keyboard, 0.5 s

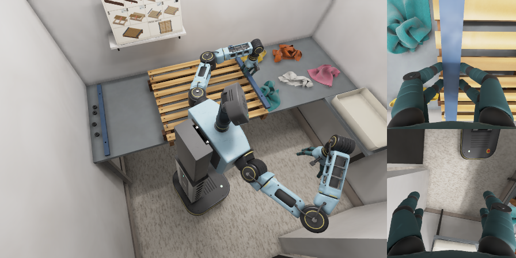R 591 930 317, 0 100 0, -53 0 85, 112, tips 19 -66 131, 19 66 131, -19 66 131, -19 -66 131. L 395 1041 1000, 0 100 -2, -95 0 -31, 23, tips 19 19 130, 19 -20 131, -19 -20 131, -19 19 131. Base. Camera 1245, 2 88 47, 100 -2 0

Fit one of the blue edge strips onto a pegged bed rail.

L> d12 f15 w10 x15
